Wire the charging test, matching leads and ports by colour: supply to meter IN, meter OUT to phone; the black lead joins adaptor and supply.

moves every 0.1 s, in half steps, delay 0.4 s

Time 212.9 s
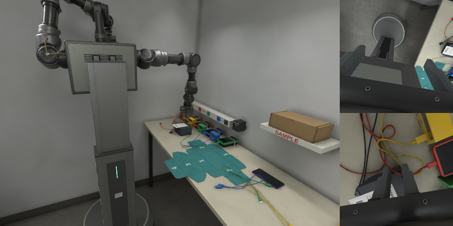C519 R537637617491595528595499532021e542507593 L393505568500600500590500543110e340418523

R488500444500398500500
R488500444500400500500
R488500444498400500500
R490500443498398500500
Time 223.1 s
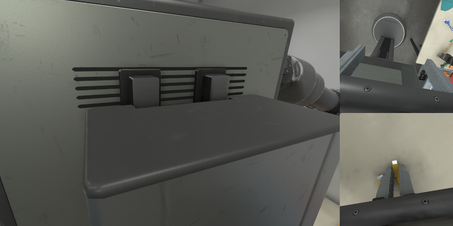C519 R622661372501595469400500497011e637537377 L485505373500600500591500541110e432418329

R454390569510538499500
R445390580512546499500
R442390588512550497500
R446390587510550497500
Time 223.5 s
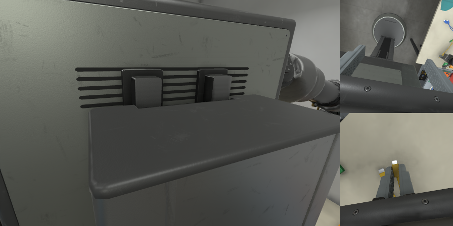C519 R620652375499596471400501504011e638529381 L486505373500600500591500541110e432418329

R451388583508546497500
R455386580506542499500
R462378574502536500500
R466374567498532502500e439374507
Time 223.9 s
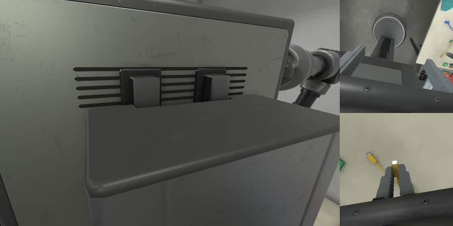C519 R610630391494598480406501534011e632504400 L485505373500600500591500541110e432418329

R471370565496528504500e438374493
R471370565496526504500e440382481
R473370563495524506500e445392468
R473370563495524506500e454406457
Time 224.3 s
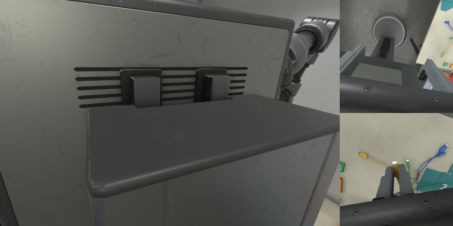C519 R601607406490598485419500558011e620480409 L485505373500600500591500541110e432418329

R471370559495528506500e489428432
R472366557495532508500e526456414
R471362545493544511500e539470406
R470360535492552513500e541482406
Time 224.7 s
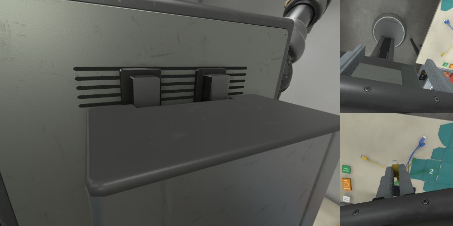C519 R596581419485598485430500572011e608456405 L485505373500600500591500541110e432418329

R469356529492560515500e539490406
R467354527494564515500e540500410
R465354524496566516500e533502417
R459360524498564516500e536512430
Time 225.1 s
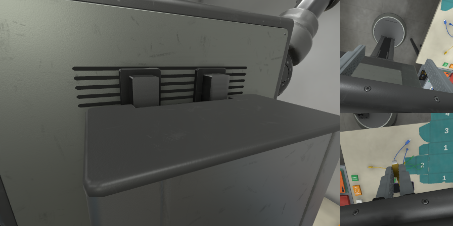C519 R590555429476596486450500587011e610444390 L485505373500600500591500541110e432418330

R444384512499560512500e528516445
R423414502499556506500
R399450485498548496500e509508487
R386476473497542492500e497498510
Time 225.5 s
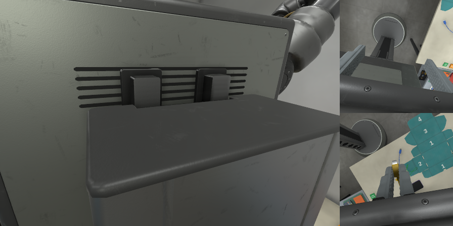C519 R583526434463593497491500600011e617443372 L485505373500600500591500541110e432418329

R402492473497532492500e486488517
R430496480497522494500e478482514
R465498490e485488508
R488500497
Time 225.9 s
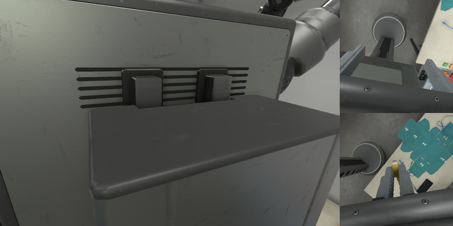C519 R568511432463592510527500596011e621444364 L486505373500600500591500541110e432418329

hold
hold
hold
hold
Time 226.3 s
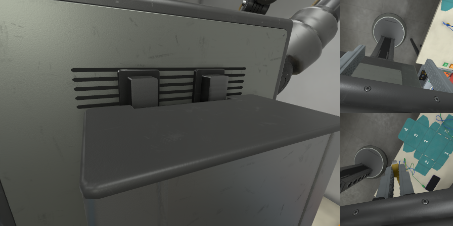C519 R555510429469594513539500592011e617442366 L485505373500600500591500541110e432419329

hold
hold
hold
hold
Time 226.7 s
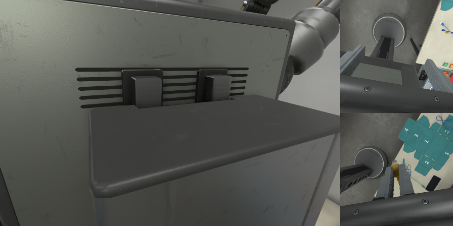C519 R556511429468594513539501592011e617442366 L486505373500600500591500541110e432418329

hold
hold
hold
hold
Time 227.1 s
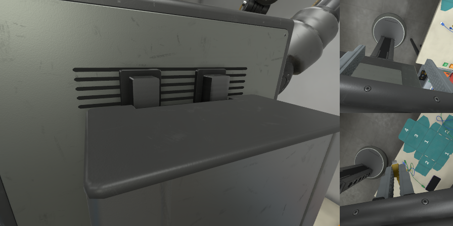C519 R556511429468594513539501592011e617442366 L485505373500600500591500541110e432418329

hold
hold
hold
hold
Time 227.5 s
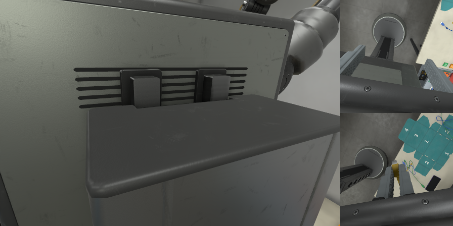C519 R556511429468594513539501592011e617442366 L485505373500600500591500541110e432418329

hold
hold
hold
hold
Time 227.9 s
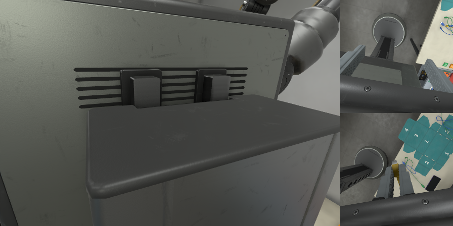C519 R556511429468594513539501592011e617442366 L485505373500600500591500541110e432418329

hold
hold
R500496500500502500500
R506482505504504504500
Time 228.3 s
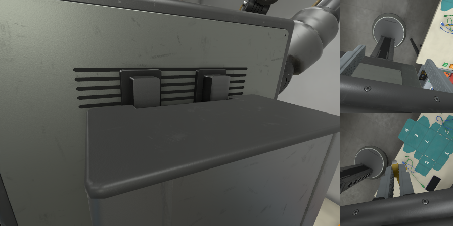C519 R556511429468594513539501592011e617442366 L485505373500600500591500541110e432418329

R515462512507508513500
R528432521511514523500
R539406530517518532500
R546388537520522534500
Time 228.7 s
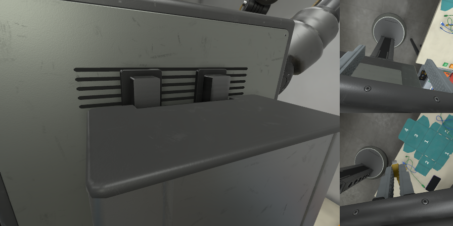C519 R556510429468594513539501592011e617442366 L485505373500600500591500541110e432418329

R550382540524524537500
R548382540524524535500
R544388537525522533500
R535412530519516526500
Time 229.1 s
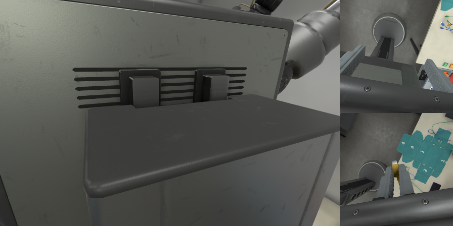C519 R561496434455586525548500588011e624447360 L485505373500600500591500541110e432418329

R524440521514512518500
R511470511507506509500
hold
R498498500502500500500
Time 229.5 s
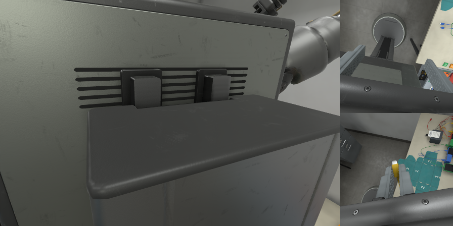C519 R571474441442568545561500579011e630455353 L485505373500600500591500541110e432418329

hold
hold
hold
hold
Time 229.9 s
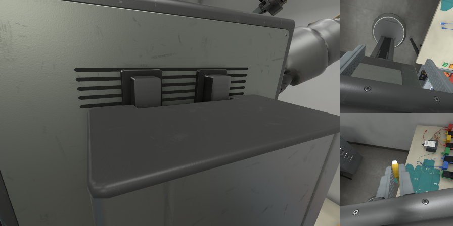C519 R573468444440562550564500577011e632458352 L486505373500600500591500541110e432418329

hold
hold
hold
hold
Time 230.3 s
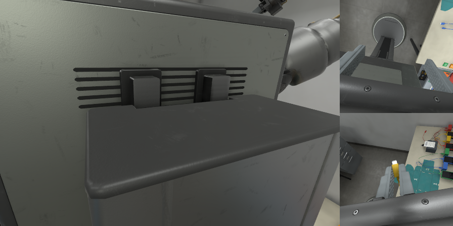C519 R573468443440562550564500577011e632458352 L485505373500600500591500541110e432418329

hold
hold
hold
hold
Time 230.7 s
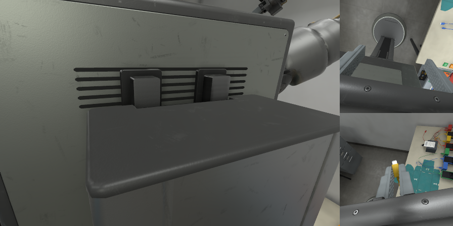C519 R573468444440562550564500577011e632458352 L485505373500600500591500541110e432418329

hold
hold
hold
hold
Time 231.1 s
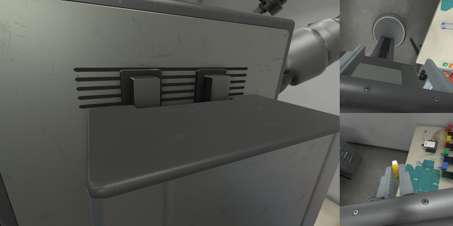C519 R573468443440562550564500577011e632458352 L485505373500600500591500541110e432418329

hold
hold
hold
hold
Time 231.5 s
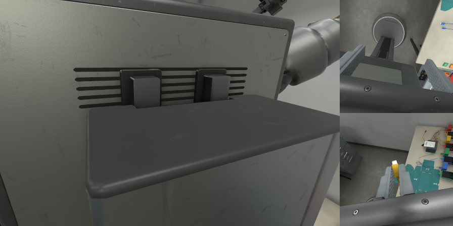C519 R573468443440562550564500577011e632458352 L485505373500600500591500541110e432418329

hold
hold
hold
hold
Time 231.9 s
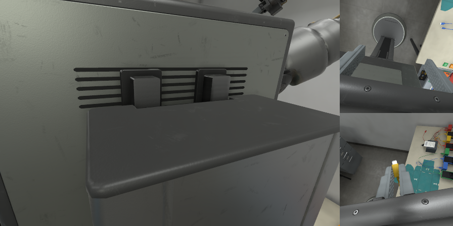C519 R573468444440562550564500577011e632458352 L485505373500600500591500541110e432418329

hold
hold
hold
hold
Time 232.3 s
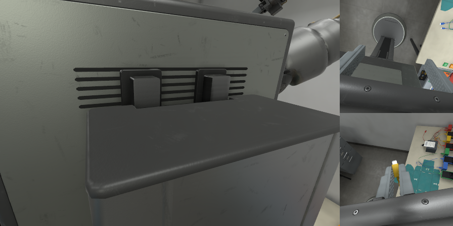C519 R573468443440562550564500577011e632458352 L485505373500600500591500541110e432418329

hold
hold
hold
hold
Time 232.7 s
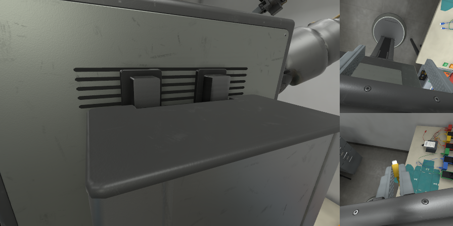C519 R573468443440562550564500577011e632458352 L485505373500600500591500541110e432418329

hold
hold
hold
hold
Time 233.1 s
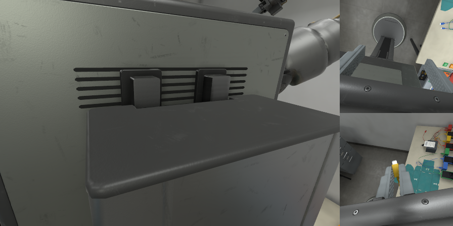C519 R573468443440562550564500577011e632458352 L485505373500600500591500541110e432418329

hold
hold
hold
hold
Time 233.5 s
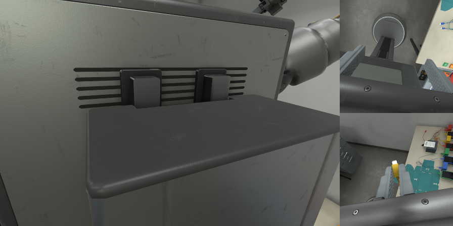C519 R573468443440562550564500577011e632458352 L485505373500600500591500541110e432418329

hold
hold
hold
hold
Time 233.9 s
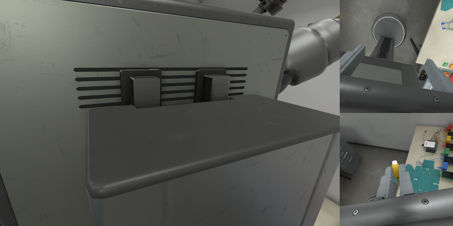C519 R573468443440562550564500577011e632458352 L485505373500600500591500541110e432418329

hold
hold
hold
hold
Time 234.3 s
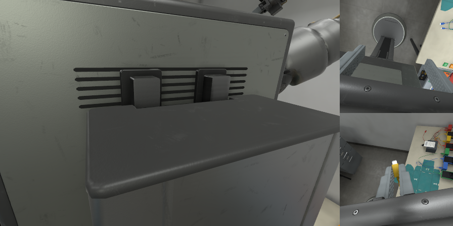C519 R573468443440562550564500577011e632458352 L485505373500600500591500541110e432418329

hold
R494512495496504496500
R487528491493508491500
R476552483486512484500e485474490
